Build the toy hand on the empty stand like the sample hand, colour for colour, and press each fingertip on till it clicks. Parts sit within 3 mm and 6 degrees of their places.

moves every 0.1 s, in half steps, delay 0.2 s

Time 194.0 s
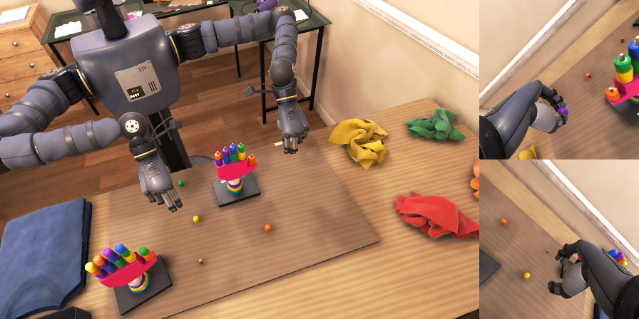C551 R437662348503600495542495409047t515516624i524578625m506577625r490540566l479539560e349606347 L518655386501600495480505598011t515468624i523441625m506442625r490459557l478459552e527611491

L437420488
R500500500 L430424488
L424434488
L418450488e489456455
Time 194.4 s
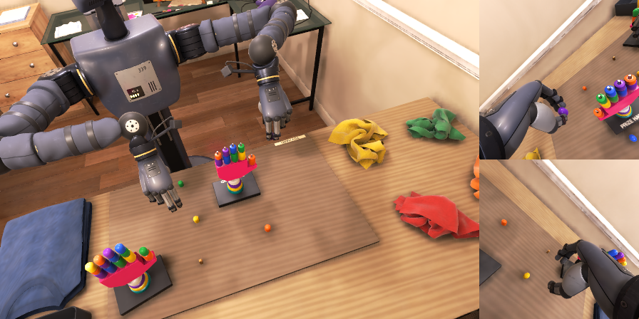C551 R437662348503600495541495409047t515516624i524578625m506577625r490540566l479539560e349606347 L504637384501600495480505598011t515468624i523442625m506442625r490457556l478459551e526604483

L415480487
L420508488
L444528492
L473538497
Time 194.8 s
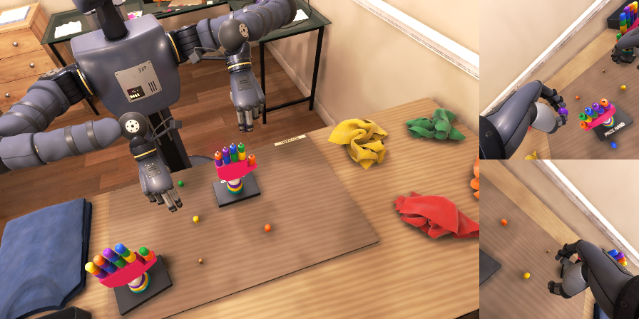C551 R437662348503600495541495409047t515516624i524578625m506577625r490540566l479539560e349606347 L486629381501600495480505598011t515468624i523442625m506442625r490457556l478459551e524596473

R503500501 L492530501
L499518503
L500510500
R498500501 L499506498
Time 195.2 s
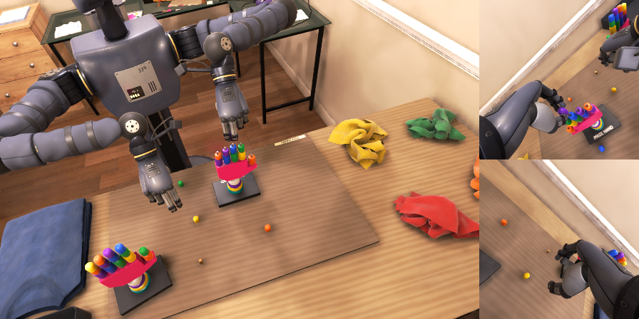C551 R437662348503600495541495409047t515516624i524578625m506577625r490540566l479539560e349606347 L481636380501600495480505598011t515468624i523442625m506442625r490457556l478459551e524598471

hold
L500502500
hold
hold
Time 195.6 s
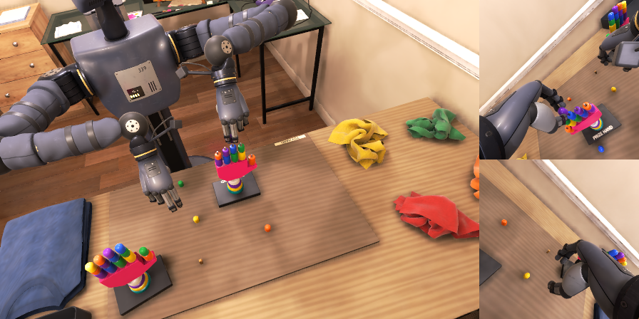C551 R437662348503600495541495409047t515516624i524578625m506577625r490540566l479539560e349606347 L480637380501600495480505598011t515468624i523442625m506442625r490457556l478459551e524598471

hold
L503504501497500503500
L505508502496500506500t500488497m500506498
L503510501498500505500
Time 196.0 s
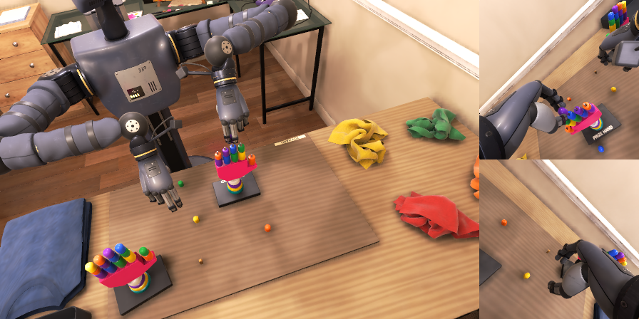C551 R437662348503600495541495409047t515516624i524578625m506577625r490540566l479539560e349606347 L481638380500600494480506598011t515468624i523442625m506442625r490457556l478459551e525599471

L500510500
L500512500
L498512501
hold
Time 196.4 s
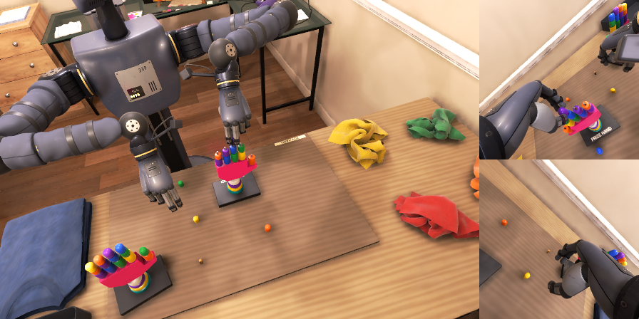C551 R437662348503600495541495409047t515516624i524578625m506577625r490540566l479539560e349606347 L481640380498600493479506598011t514468624i523442625m506442626r490457556l478459551e525601473

hold
hold
hold
L499506498t503480493i499509496m499510495
L499512498t504475490i498512495m499512494
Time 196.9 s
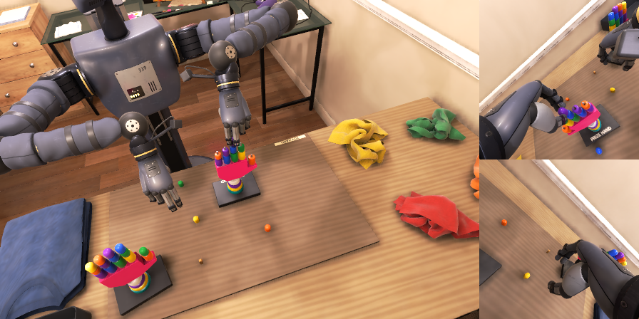C551 R437662348503600495541495409047t515516624i524578625m506577625r490540566l479539560e349606347 L481641380498600493479506598011t514468624i523442625m506442626r490457556l478459551e525601473

L500518500t504474490i498512495m499512494
L500522500t504473489i497513495m499513494
L500528500
L500532500t503474490e499502498
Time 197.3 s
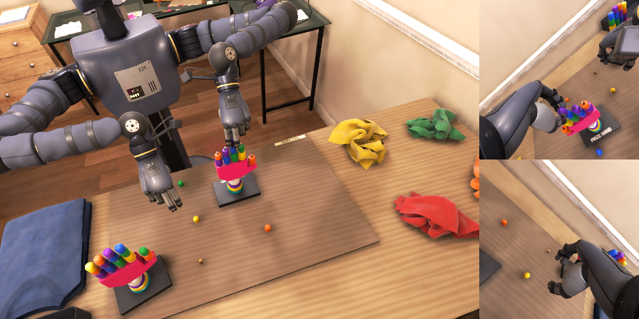C551 R437662349503600495541495409047t515516624i524578625m506577625r490540566l479539560e349606347 L481642380498600492480507598009t514467623i524443625m506443625r490457556l478459551e526602472

L500534500e502506499
Le502508499
L501518502
L503510501
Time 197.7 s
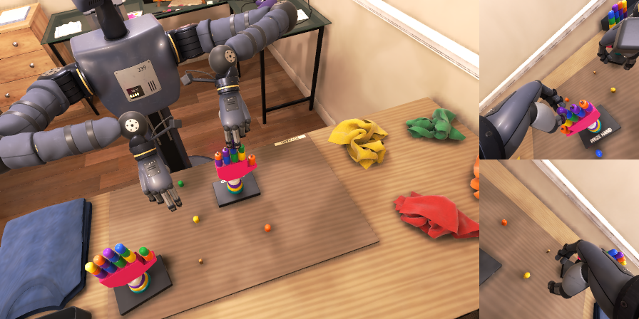C551 R437662349503600495541495409047t515516624i524578625m506577625r490540566l479539560e349606347 L481643380498600491479508598008t514466623i523442625m505443625r490457556l478459551e525602473

L502504499
L500500500
L500498500i498514495m501514493
hold
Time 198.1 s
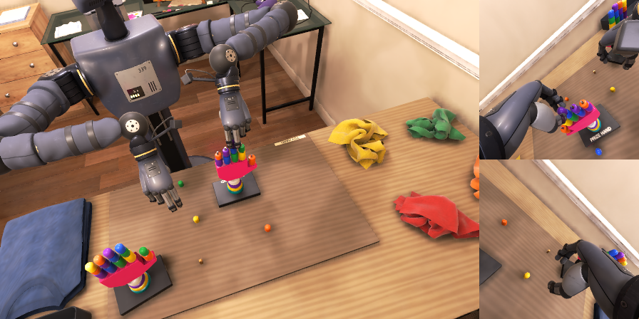C551 R437662348503600495541495409047t515516624i524578625m506577625r490540566l479539560e349606347 L481643380498600493480506598009t515466623i523442625m505443625r490457556l478459551e525601473

L501500502
Lt502476490i497513495
R500500500 Lt501478491i497512495m498513494
L500500500t501483495i498509497m498509496
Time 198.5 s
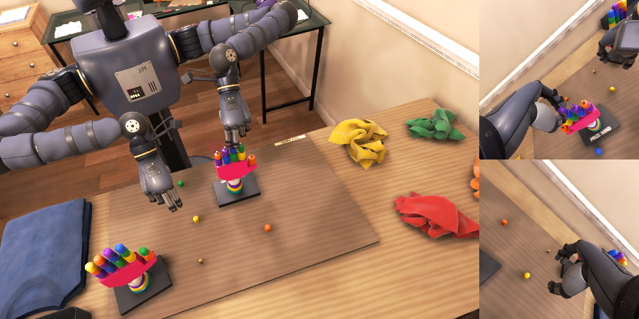C551 R437662348503600495541495409047t515516624i524578625m506577625r490540566l479539560e349606347 L481643380498600493479506598009t516467624i524442625m508443625r490457556l478459551e525601473

Lt500494499i499503499m499503499
L500498500t500501500i500499500m501499500
Lt500502500i500498500m501498500
L500494500t500503500i500497500m501497500
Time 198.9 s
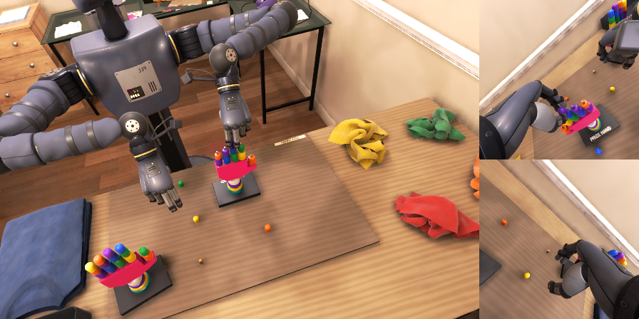C551 R437662348503600495541495409047t515516624i524578625m506577625r490540566l479539560e349606347 L481642380498600493479506598011t516468624i525441626m507442626r490457556l478459551e525601473

L500472500500498500500t500503500i500496500m501496500
L505452502500496500500t500512500i499487500m500486500r500502504l500501501
L518454515500488500500t499515500i499483500m499483500r500501503l501502505
L535470526500480500500t499511500r500502507l500501504
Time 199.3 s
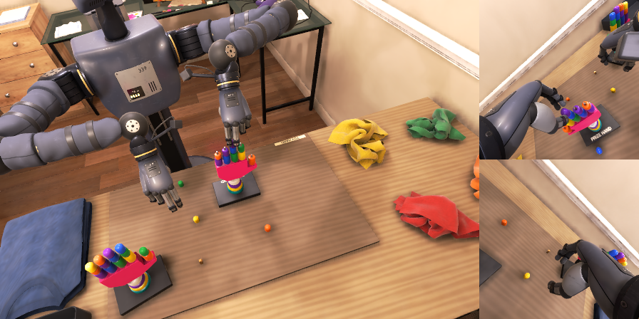C551 R437662348503600495541495409047t515516624i524578625m506577625r490540566l479539560e349606347 L481637380498600493478506597023t516473624i525435626m508436626r490457557l478459551e525599473

L543492534500472500500r500500504l500501503
R500500500 L549512536502466499500r500500504l500500502e504502535
L547526537502464499500r500500502
L540534535502464499500r500500502l501500502
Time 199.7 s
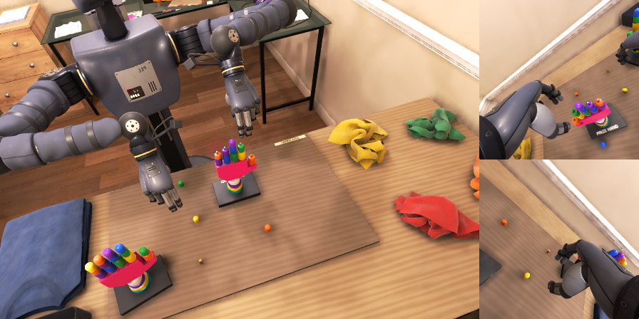C551 R437662348503600495541495409047t515516624i524578625m506577625r490540566l479539560e349606347 L491634387499600493458506591047t515484624i524422626m507422626r490459563l478460556e525599480

L530544532502462499500r500500502
L523552528502462499500r500500502l500500502
L510558522501464497500r500501501l500500502
L498560518501464497500r500501501
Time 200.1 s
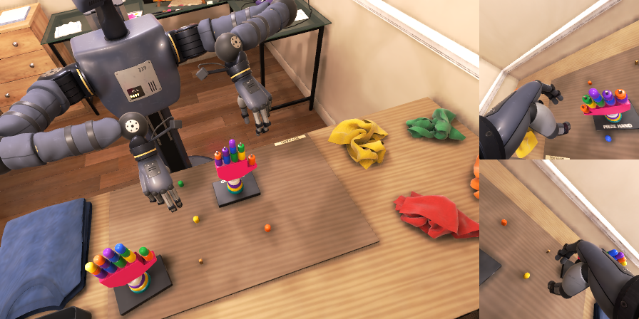C551 R437662348503600495541495409047t515516624i524578625m506577625r490540566l479539560e349606347 L498644395501600494434505575047t515484624i524422626m507422626r490459565l479461558e526603484

L488560513502464499500e497500455
L480562509502464499500
L475560507502464499500
L472558505502464499500
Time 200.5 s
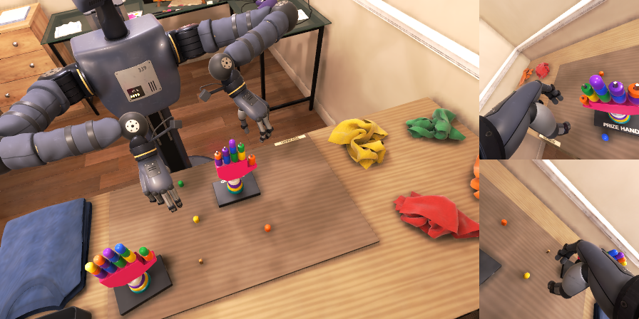C551 R437662348503600495541495409047t515516624i524578625m506577625r490540566l479539560e349606347 L496657398503600496416505554047t515484624i524422626m507422626r490460566l478461559e526604475

L472558504502464499500
L469558502500464500500e482518424
L469556502500462500500e475506422
L471556502502462499500e471496423
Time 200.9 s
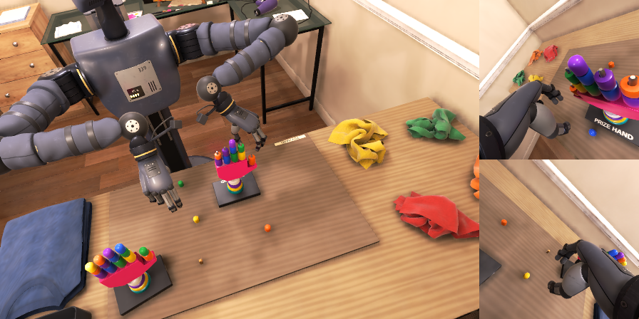C551 R437662348503600495541495409047t515516624i524578625m506577625r490540566l479539560e349606347 L489671399505600497405505529047t515484624i524422626m507422626r490460566l478461559e523608458

L468562500502464499500e464502421
L468564500500466500500e468524433
L477558502501476502500e479536457
L486550503501488502500
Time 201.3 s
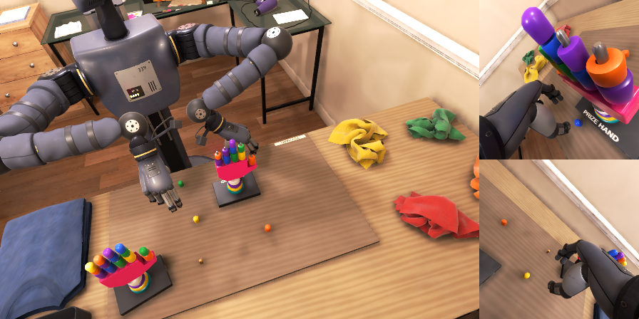C551 R437662348503600495541495409047t515516624i524578625m506577625r490540566l479539560e349606347 L483684399506600499400506502047t515484624i524422626m507422626r490460566l478461559e516610441

L492532503500496500500
R501498502 L496514501
hold
hold
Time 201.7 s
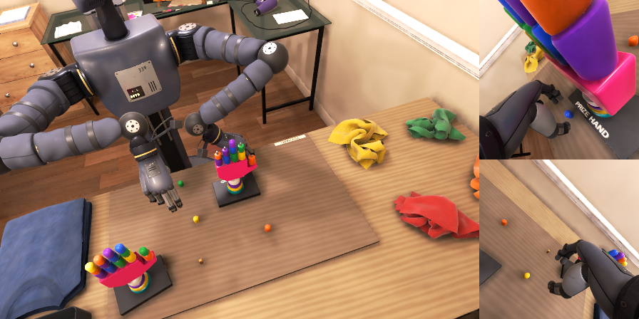C551 R437662348503600495541495409047t515516624i524578625m506577625r490540566l479539560e349606347 L481692399505600500400505496047t515484624i524422626m507422626r490460566l478461559e514615438

R500500500
hold
L500502500t500496500i500505500m500505500
L500518500t500488500i500513500m500513500
L501532502t500488500m500513500
L501532502t500489500i500514500m500513500
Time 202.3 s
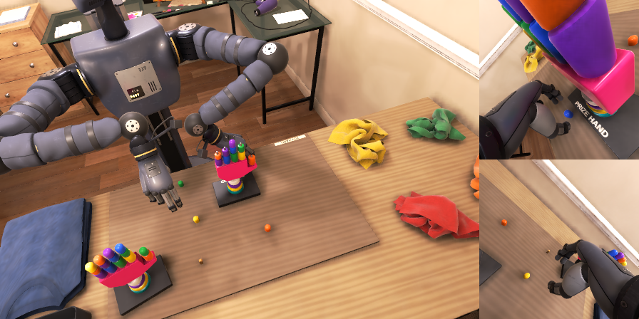C551 R437662348503600495541495409047t515516624i524578625m506577625r490540566l479539560e349606347 L481692399505600500400505496043t515483624i524424626m507425626r490460566l478461559e514617437

L500524500t500490500i500507500m500507500
L500512500t500491500i500507499m500506499
Lt500497500i500504499m500504499
Lt500499499
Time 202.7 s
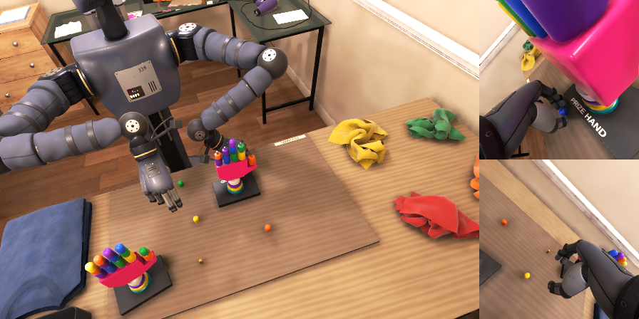C551 R437662348503600495541495409047t515516624i524578625m506577625r490540566l479539560e349606347 L481699399505600500400505496014t515469625i524439626m507439626r490460566l478461559e514620437

Lt501493497i499505499m499505498r500500498l500500499
Lt502487495i498506498m499506497r500500497l501500497
L500494500t502485495m499506497
L501474502500502500500i499507498r500500497
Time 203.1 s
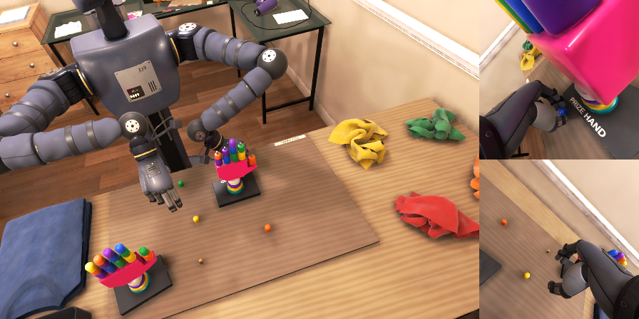C551 R437662348503600495541495409047t515516624i524578625m506577625r490540566l479539560e349606347 L481699399505600500400505496012t515468624i524441625m506441625r490460565l478461559e514620437

L503452501500506500500m500506497r500500497l501500498e506464511
L507436502500516500500t501487496l500500498
L511428502500526500500r500500497l500500498
L517430505500532500500l500500498
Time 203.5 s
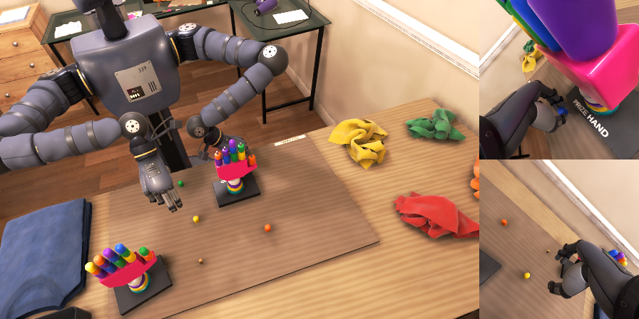C551 R437662348503600496541495409047t515516624i524578625m506577625r490540566l479539560e349606347 L481691400505600500400505500010t515467624i524441626m506441625r490460562l479460556e516613440

L522434507500534500500m499506498r500499497l500499498
L525436506500534500500e525454572
L525438506500534500500e520458576
L527438505500534500500i498507497r499499498l500499498
